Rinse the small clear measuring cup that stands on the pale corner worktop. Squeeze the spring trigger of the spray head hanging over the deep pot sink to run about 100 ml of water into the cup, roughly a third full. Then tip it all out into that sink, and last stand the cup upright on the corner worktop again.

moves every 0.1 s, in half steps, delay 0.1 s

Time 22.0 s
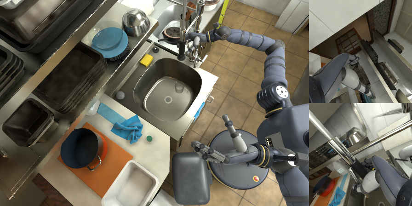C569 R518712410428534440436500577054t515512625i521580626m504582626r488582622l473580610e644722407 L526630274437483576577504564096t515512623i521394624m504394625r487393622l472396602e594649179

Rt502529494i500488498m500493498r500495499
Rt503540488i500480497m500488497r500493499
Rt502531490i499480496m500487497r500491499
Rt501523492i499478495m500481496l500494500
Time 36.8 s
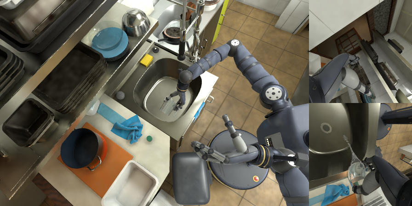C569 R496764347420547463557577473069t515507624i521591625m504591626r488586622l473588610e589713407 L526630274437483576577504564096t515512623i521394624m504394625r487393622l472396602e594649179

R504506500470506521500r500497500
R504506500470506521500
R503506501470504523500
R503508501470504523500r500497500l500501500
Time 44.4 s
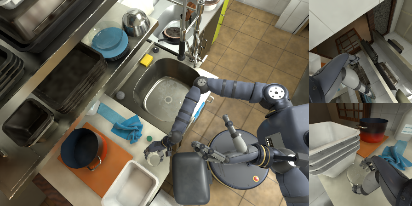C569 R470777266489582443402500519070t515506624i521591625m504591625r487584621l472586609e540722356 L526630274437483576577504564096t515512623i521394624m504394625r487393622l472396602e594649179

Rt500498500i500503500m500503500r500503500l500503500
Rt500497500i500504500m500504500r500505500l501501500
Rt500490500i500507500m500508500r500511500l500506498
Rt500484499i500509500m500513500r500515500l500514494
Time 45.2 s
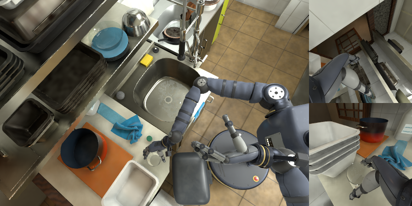C569 R470778266489582443402500519096t515488623i521604625m504606625r487605622l472603603e540723356 L526630274437483576577504564096t515512623i521394624m504394625r487393622l472396602e594649179

hold
hold
hold
R501496502
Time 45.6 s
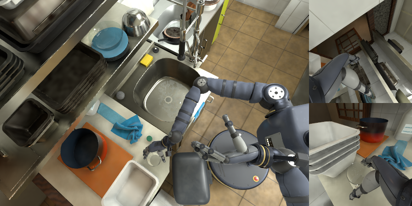C569 R470778266489582443402500519096t515488623i521605624m504605625r487606622l472603603e540723356 L526630274437483576577504564096t515512623i521394624m504394625r487393622l472396602e594649179

R502492506
R503482512
R503468518
R505456524
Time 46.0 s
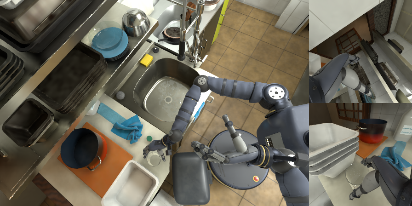C569 R470775267489582444402500519096t515488623i521605624m504605625r487606622l472603603e541722358 L526630274437483576577504564096t515512623i521394624m504394625r487393622l472396602e594649179

R506446530
R508440538e514462540
R509432544e518458545
R510432546e520458544
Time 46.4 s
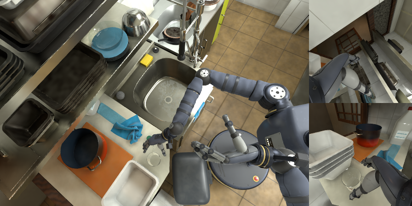C569 R472763275489582443402500519096t515488623i521605624m504605625r487606621l472603603e543715365 L526630274437483576577504564096t515512623i521394624m504394625r487393622l472396602e594649179

R509436544
R507448534
R504466522
R503482512
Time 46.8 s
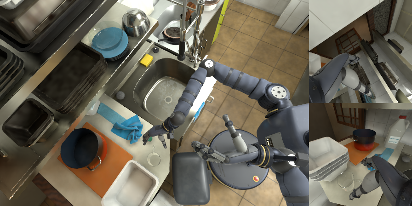C569 R473750283489582443402500519096t515488623i521605624m504605625r487606621l472603603e547708373 L526630274437483576577504564096t515512623i521394624m504394625r487393622l472396602e594649179

hold
hold
hold
hold
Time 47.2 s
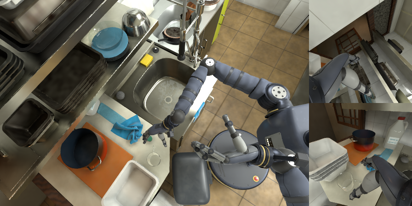C569 R473749284489582443402500519096t515488623i521605624m504605625r487606621l472603603e548707374 L526630274437483576577504564096t515512623i521394624m504394625r487393622l472396602e594649179

hold
R498502501
hold
hold
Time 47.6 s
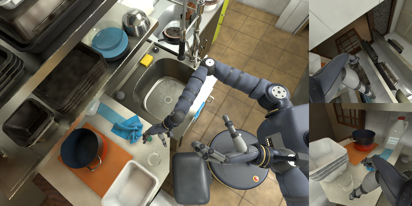C569 R473749284489582443402500519096t515488623i521605624m504605625r487606621l472603603e548707374 L526630274437483576577504564096t515512623i521394624m504394625r487393622l472396602e594649179

hold
hold
hold
hold
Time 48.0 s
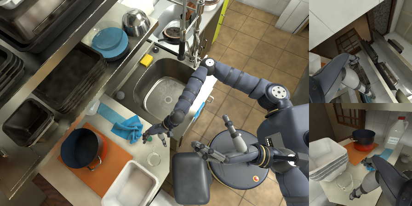C569 R473749284489582443402500519096t515488623i521605624m504605625r487606621l472603603e548707374 L526630274437483576577504564096t515512623i521394624m504394625r487393622l472396602e594649179

hold
hold
hold
hold
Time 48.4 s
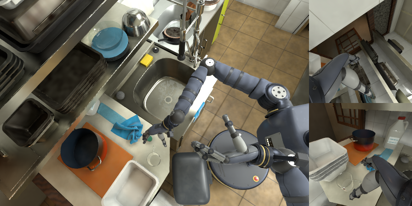C569 R473749284489582443402500519096t515488623i521605624m504605625r487606621l472603603e548707374 L526630274437483576577504564096t515512623i521394624m504394625r487393622l472396602e594649179

hold
hold
hold
hold
